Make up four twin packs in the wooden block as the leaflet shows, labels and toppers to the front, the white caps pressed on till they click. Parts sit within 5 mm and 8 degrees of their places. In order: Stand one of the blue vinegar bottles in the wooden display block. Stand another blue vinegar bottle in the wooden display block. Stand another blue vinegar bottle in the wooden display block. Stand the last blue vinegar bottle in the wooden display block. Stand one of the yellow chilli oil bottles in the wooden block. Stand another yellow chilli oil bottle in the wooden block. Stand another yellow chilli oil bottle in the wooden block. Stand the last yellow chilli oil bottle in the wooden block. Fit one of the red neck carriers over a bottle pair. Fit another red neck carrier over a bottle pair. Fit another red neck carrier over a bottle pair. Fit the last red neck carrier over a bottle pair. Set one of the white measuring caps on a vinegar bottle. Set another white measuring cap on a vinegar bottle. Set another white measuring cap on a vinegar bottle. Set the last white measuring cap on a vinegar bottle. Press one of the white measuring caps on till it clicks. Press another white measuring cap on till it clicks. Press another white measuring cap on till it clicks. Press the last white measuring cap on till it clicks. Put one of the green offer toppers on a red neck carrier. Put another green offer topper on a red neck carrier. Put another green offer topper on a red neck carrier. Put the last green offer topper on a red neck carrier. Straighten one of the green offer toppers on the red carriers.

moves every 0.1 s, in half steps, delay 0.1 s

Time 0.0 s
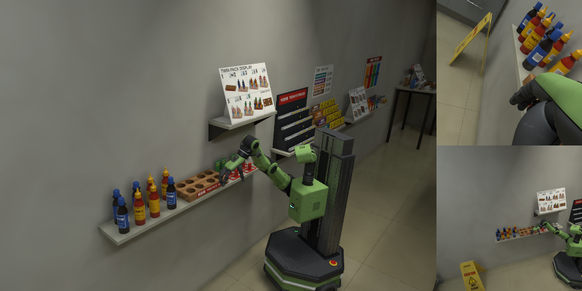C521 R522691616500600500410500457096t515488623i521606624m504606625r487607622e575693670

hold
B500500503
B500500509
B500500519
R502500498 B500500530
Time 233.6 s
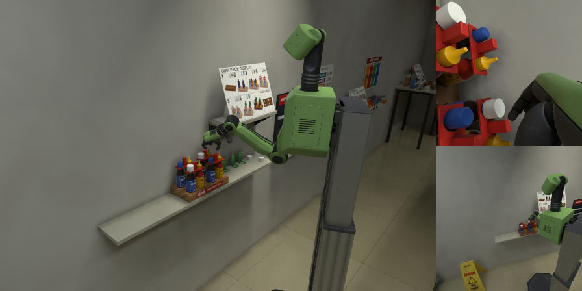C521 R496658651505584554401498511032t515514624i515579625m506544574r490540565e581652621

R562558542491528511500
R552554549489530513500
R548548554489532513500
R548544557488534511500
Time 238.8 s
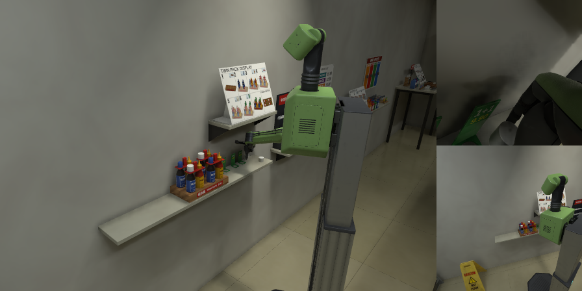C521 R549700725498598522516479596018t515522624i515567626m506544565r490542558e600632646

R469468414502480503500t501512498i502489498m500501498r499501498
R466464407501478502500t501513497i502488497
R466458404501476502500t501514497i501487497
R468456403500474503500m500500499
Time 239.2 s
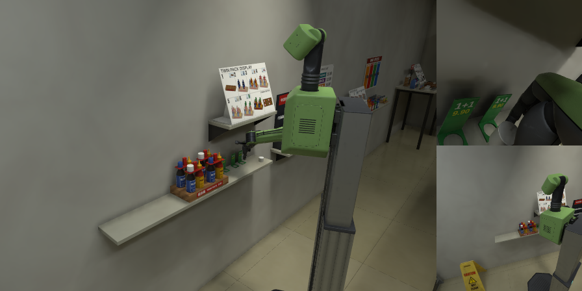C521 R543692707493597523503477597018t515523624i515567626m506545563r489543556e611629646

R466456404500472503500
R466456404498470501500
R463454406500470500500
R461452407499470498500
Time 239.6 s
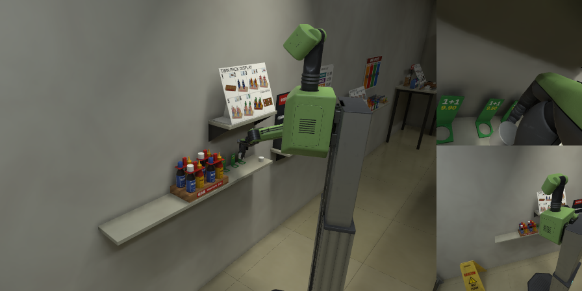C521 R537682687487597521483477596018t515523624i515566626m506545563r489543556e619622648

R458454410499472498500
R455454409498472501500
R451456410498470501500
R450458413499470498500t501512497i502488497
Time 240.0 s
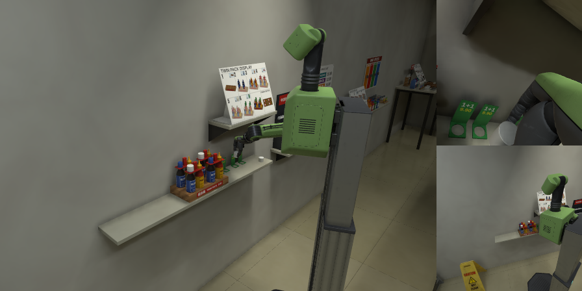C521 R528672668483597517464478591018t515523624i515566626m506545563r489543556e619623647

R444458414499470498500t501511497i502490497
R441458417500470500500t500507499i501494499
R440460422500472500500t500506499m500500501r500500501
R439462428500474500500m500500502
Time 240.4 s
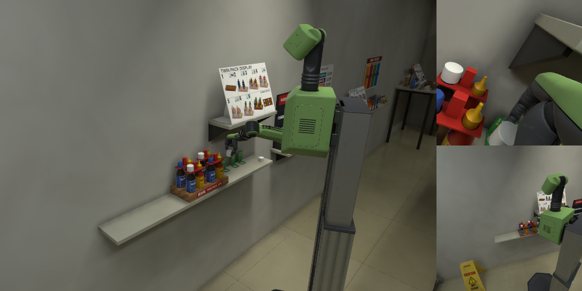C521 R516663651481597514445478581019t515522624i515567626m506545563r489543556e612637638

R440464437500476500500r501499502
R439466448500478500500m500500502
R431476468500480497500
R425488487500484497500
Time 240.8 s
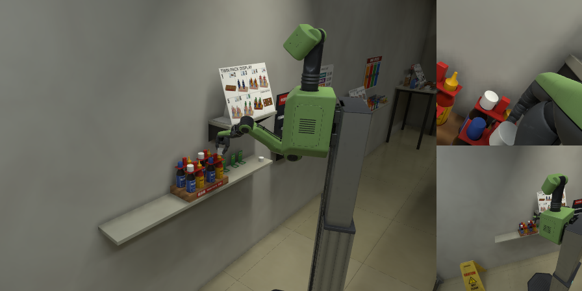C521 R503655639479597510433478570019t515522624i515567626m506545565r490542558e597650624

R439504504499492496500
R462514515
R485512513499500498500
hold
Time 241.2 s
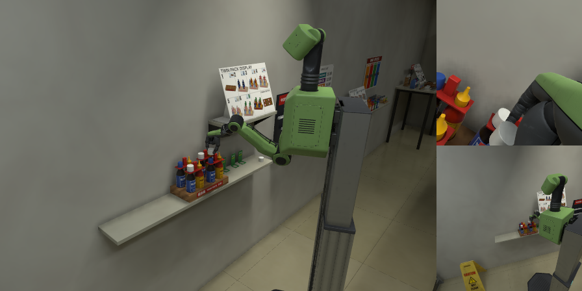C521 R492657640482598509428480567019t515522624i515567626m506545565r490542558e582654618

hold
hold
R498504501499502498500
R497512502497502495500
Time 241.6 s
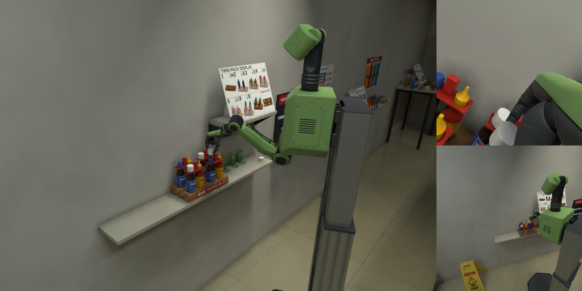C521 R492657640482598509428480567019t515522624i515567626m506545565r490542558e582653618

R497522502
R498528501
R503532500500498500500
R503532500500496500500
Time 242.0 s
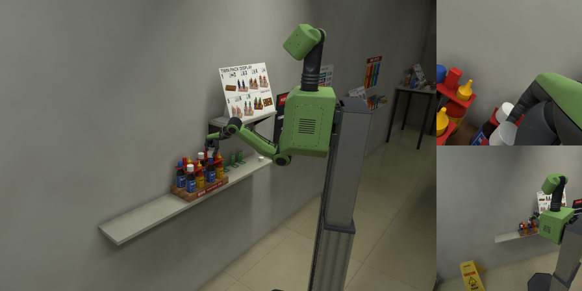C521 R492662640484598507428483568019t515522624i515567626m506545565r490542558e582654618

R502532499500496500500
R499530498500496500500
R500518500
hold
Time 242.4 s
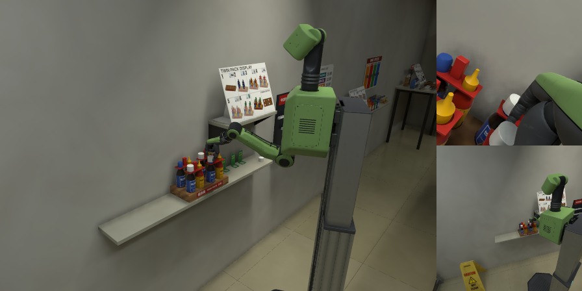C521 R492668640484598507426483566019t515522624i515567626m506545565r490542558e586655616

R500500500
hold
Rt500505499i500495499
Rt500502500i500498500
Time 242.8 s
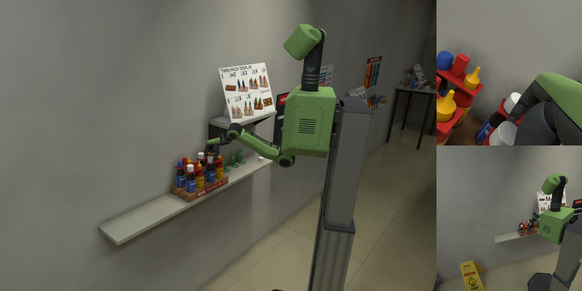C521 R492668640484598507426483566019t515522624i515567626m506545565r490542558e586655616

R500500500t500499500i500501500
R500502500t500498500i500502500
Rt500497500i500503500
Rt500496500i500504500
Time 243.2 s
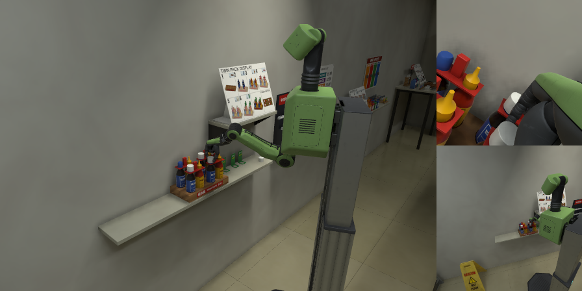C521 R492668640484598507426483566022t515521624i515569626m506545565r490542558e586655616

R502496499t500492500i500511500m500499503r500499504
R507476495t500495500i500509499m500499505r500499505
R512458496504500499500m500499507r500499506
R524468513512496496500m500500506r500499504
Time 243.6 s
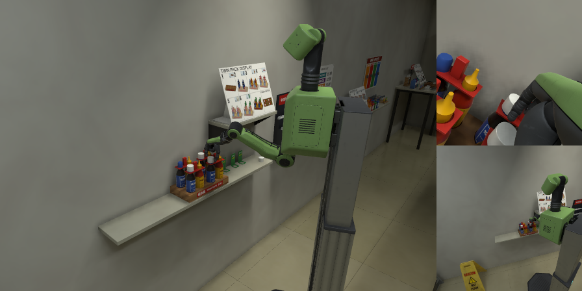C521 R493665640484598508427483566032t515514624i515579626m506544569r490541562e586655616

R534492530520490491500
R541510540526484489500r500500502
R542518542528480488500
R547522542527482486500
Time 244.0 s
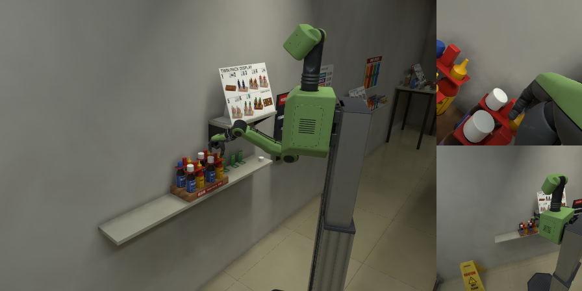C521 R500664647488597522420478556033t515514624i515580625m506544574r490540566e592652623

R553526543526484484500
R559530549523486484500
R562536556519490482500
R565542567516494481500
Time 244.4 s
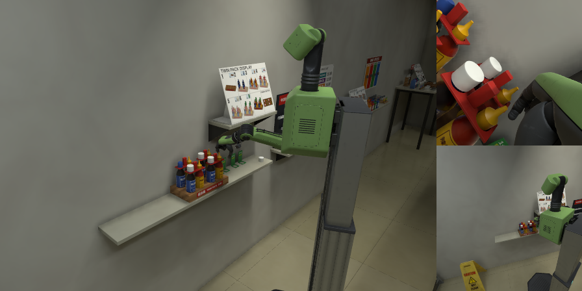C521 R512670657496593538412479543033t515514624i515580625m506544574r490540566e607644632

R562546574513500484500
R560546578508504487500
R557546580505508489500
R556546583503512490500
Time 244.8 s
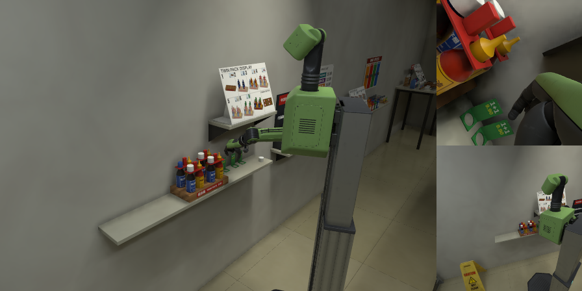C521 R525679673506589545410485542033t515514624i515580625m506544574r490540566e617630643

R556544583503514493500
R556540583500514497500
R557538584500516497500
R560536585500516500500
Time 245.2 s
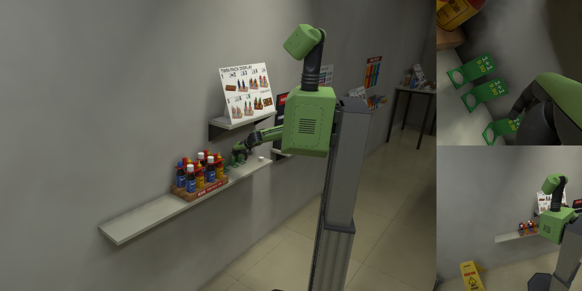C521 R537688690514588545414488550033t515514624i515580625m506544574r490540566e620621648

R563534583500516500500
R566530583500516500500
R568528582500516503500
R569524581499516506500
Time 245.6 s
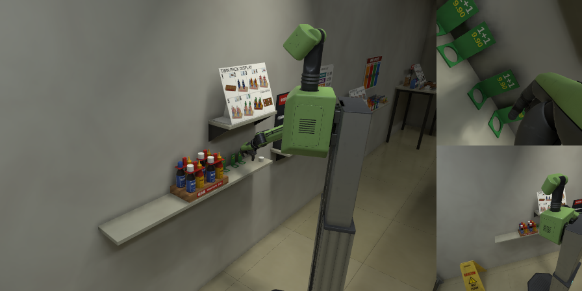C521 R551696708519589542421488560033t515514624i515580625m506544574r490540566e621617650

R573522578499516506500
R569520573499516506500
R563516565500516507500
R550512550499512506500
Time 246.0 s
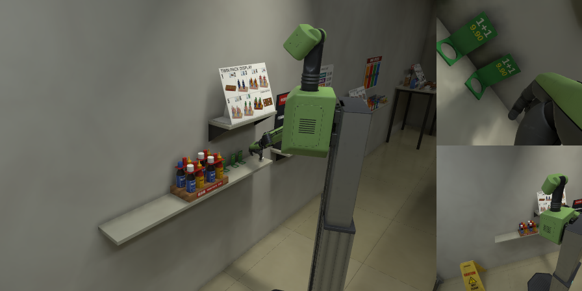C521 R566700723520590539429486569033t515514624i515580625m506544574r490540566e621616651

R537508535501510504500
R519504521
R506500508
hold
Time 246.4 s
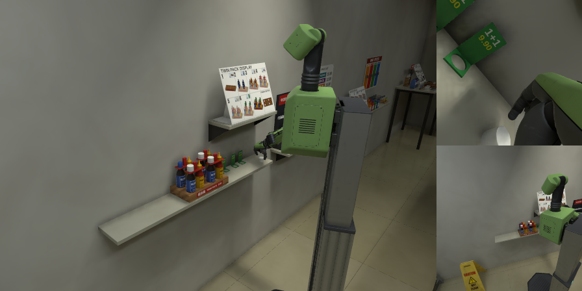C521 R573702730519590538433484573033t515514624i515580625m506544574r490540566e620618651

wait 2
R503512505t500504500i500496500
R504524509t500505500i500495500
R504526509t500505500
R503516508t500504500i500495500
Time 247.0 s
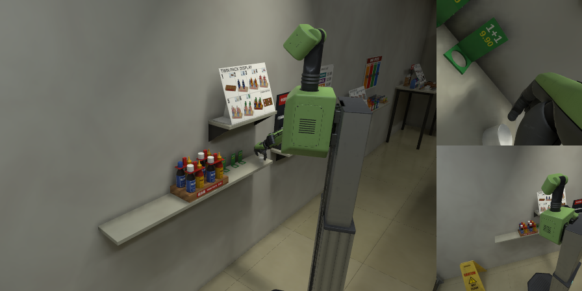C521 R574704731519590538433484573029t515517624i515577625m506544574r490540566e618621649

R502508503500500500500t500504500i500495500
Rt500504500
Rt500504500i500495500
Rt500504500i500496500
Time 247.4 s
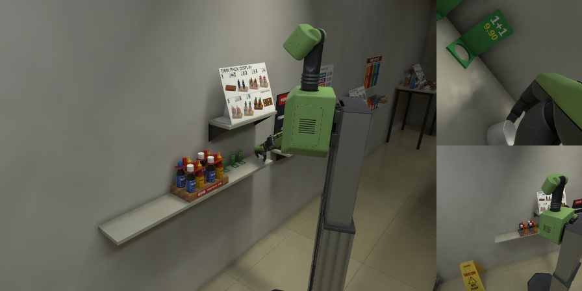C521 R574707732519590539433483573022t515521624i515572625m507544574r490540566e616623648

Rt500505500i500495500
Rt500503499i500497499
R500500500t500508498i501492498m500500498r500500498
Rt501512497i502488497m500500497r500500497
Rt501513497m500500497
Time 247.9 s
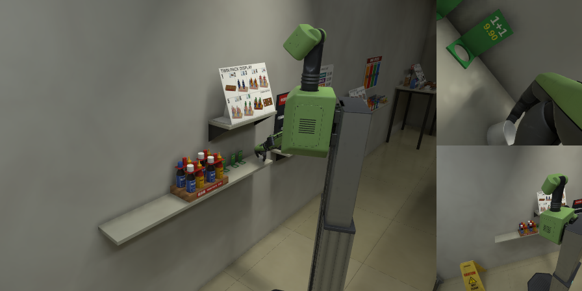C521 R574707732519590539433483573018t515523624i515569625m507544573r490540566e616623648

R499498498t501513497i502488497m500500497r500500497
R494486495500498500500m500500497r500500497
R484476487500494500500m500500497
R465472468498486501500m500500497r500500497
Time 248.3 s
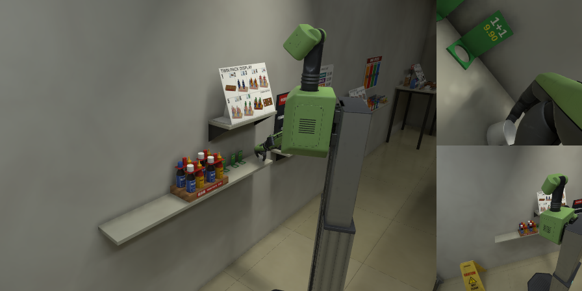C521 R573706731519590539433483572017t515524624i515569625m507544569r490541562e617622649

R446478445496480501500
R433480430496474498500m500500497r500501497
R431484419496470498500
R431488414496470498500t501511498i501489498m500500497r500501498
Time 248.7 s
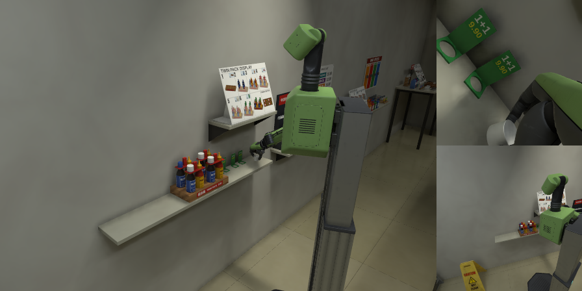C521 R563701722514591539424485563017t515524624i516569625m507544566r490541559e621616651

R435490409496470498500t501513497i501488497m500501498r500501498
R438490406498472497500m500501498
R442490404499472498500r499501499
R446490403499474498500
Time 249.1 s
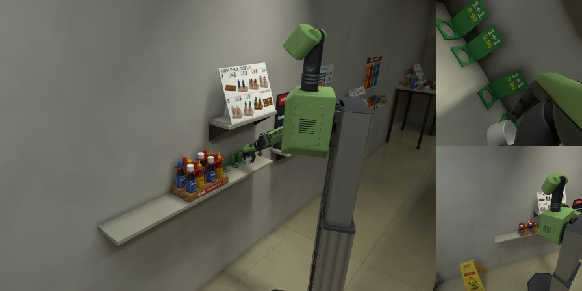C521 R549699703508591540412488545018t515524624i515569625m507545563r490542556e623615651

R449488401500476500500t501509498i501492498
R454486400500476500500t501505499i501495499m500500501
R457482398500478500500m500500502r500500501
R460478398501480502500r500499502
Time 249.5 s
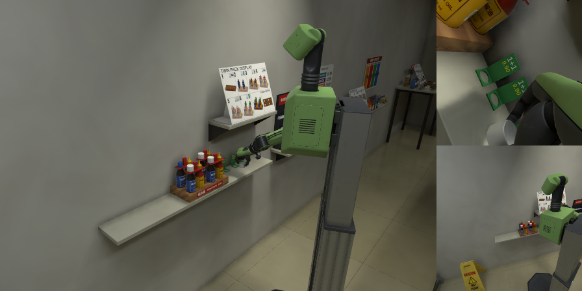C521 R538696683501591541405488529018t515524624i515569625m507545563r489543556e625619647

R462474397501484502500m500499502
R464470398500486503500
R464464401500488503500
R461456407501492504500
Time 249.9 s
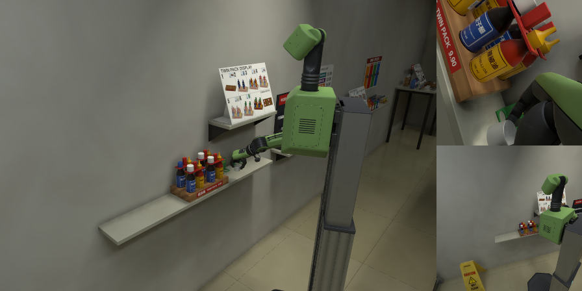C521 R529691662495591541402487517018t516524624i515569625m507544565r489542558e626628640

R458452412501494504500
R449446421501496504500
R442440428501496504500
R435436436501496504500
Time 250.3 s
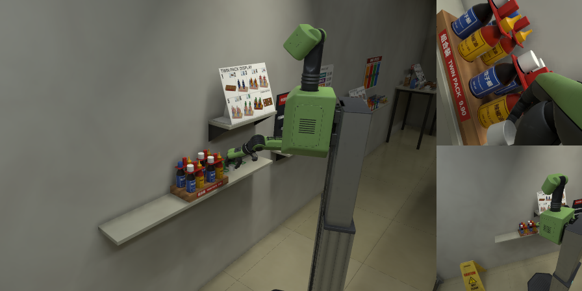C521 R520681644490590542402484512018t516524624i515569625m507544565r489542558e622642627

R430436442501494504500
R423438450498494504500
R417440459500492503500
R411444468501490502500
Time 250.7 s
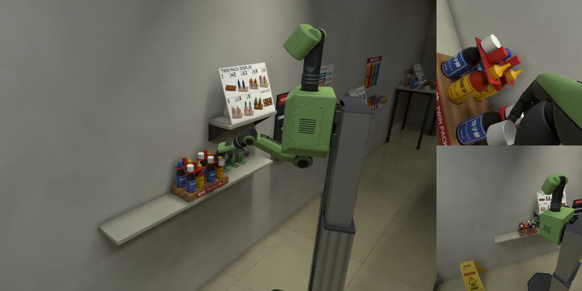C521 R505667632486590541402481508018t516524624i515569625m507544565r489542558e603656611

R407448476501488502500
R401458485503486500500
R398468491504486499500
R395478494502486499500
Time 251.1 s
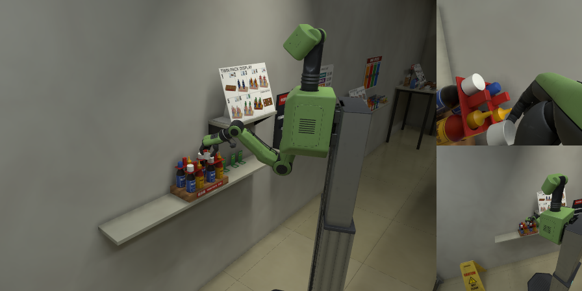C521 R486657626482590541402480500018t516524624i515569625m507544565r489542558e577659601

R393488495502486499500t500507499i501493499
R398498494500488497500t500509499i501492499m500501499
R408506494499492498500t500510498i501491498r500501499
R430516495497494500500t500511498i501490498m500501498
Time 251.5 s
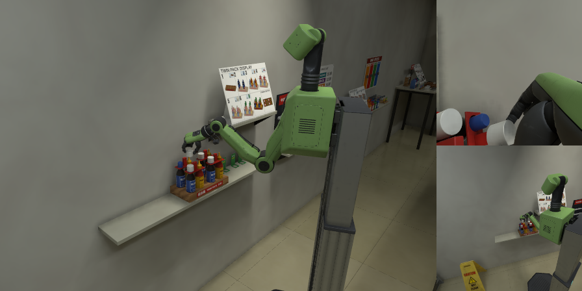C521 R463654625480589540402483490018t516524624i515569625m507544565r489542558e556653597

R456520497497498500500t500512497i501488497r500501498
R482514498t501513497i502488497
Rm500500499
R500502497500500500500t501510498i502490498
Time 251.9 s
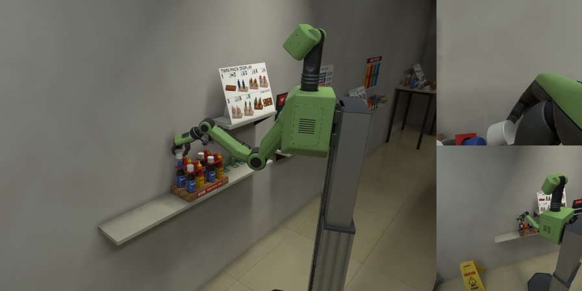C521 R453657625480590538402483488018t515524624i515569625m507545563r489543556e548650596

Rt500506499i501494499
Rt500505499i500495499m500500501r500500501
R501504502499500496500m500499502r500499502
R502508503500500493500
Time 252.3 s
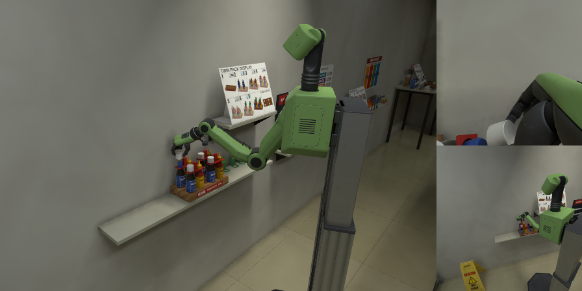C521 R453657624480590538402483488018t515524624i515569625m507545563r489543556e548650596

R502518503m500499502
R502528503
R504534502
R504534502
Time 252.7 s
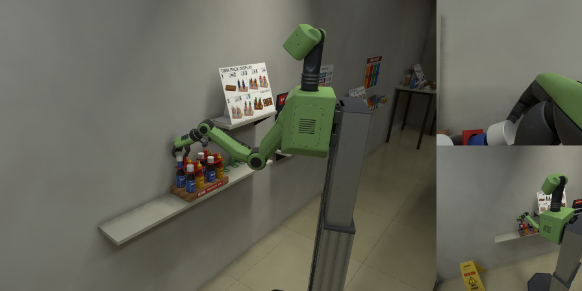C521 R453661625483591538402487488018t515524624i515569625m507544565r489542558e549650597

R501532502
R500530500
R500518500
hold
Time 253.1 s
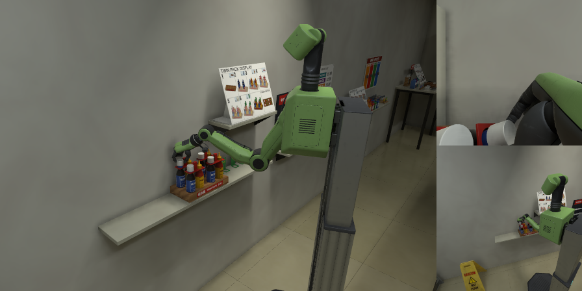C521 R454667625483591538402487488018t515524624i515569625m507544566r489542558e551652596

hold
R500500500t500504499i501496499r500500501
R500502500t500501500i500499500
Rt500499500i500501500r500500499
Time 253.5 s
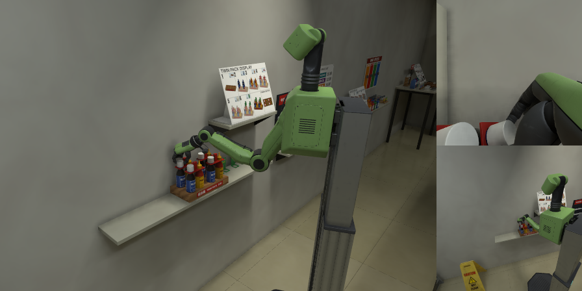C521 R454668625483591538402487488018t515524624i515569625m507544566r489542558e552652596

Rt500498500i500502500r500500499
Rt500497500i500503500
R502498499t500496500i500504500
R504482492t500495500i500505500m500500504r500499504
R507464485497498500500i500504500m500500506r500499505
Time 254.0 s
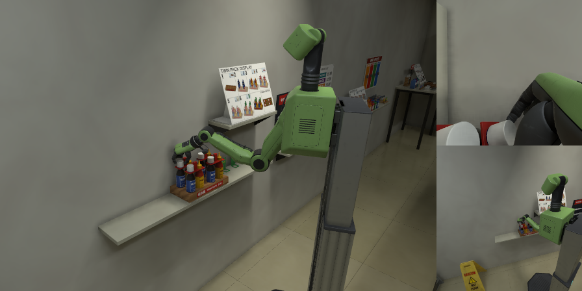C521 R454668625483591538402487488023t515520624i515573625m507544566r489542557e552652596

R506450484m500500506r501499506
R505448489m500500505r501499505
R502466496
Rr500500502
